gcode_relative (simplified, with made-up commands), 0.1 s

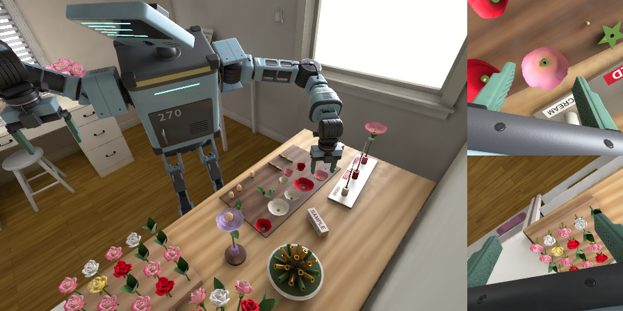R 320 -383 432, 0 0 -100, 0 100 0, 110. L 440 479 64, 1 0 -100, 38 92 0, 69. Base. Camera 1011 -84 780, -74 23 -63, 37 93 -9

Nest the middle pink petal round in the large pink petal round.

T2 G91 G1 X0.1 Y0.0 Z-6.2 A-0.2 B0.2 C0.0 S68.8
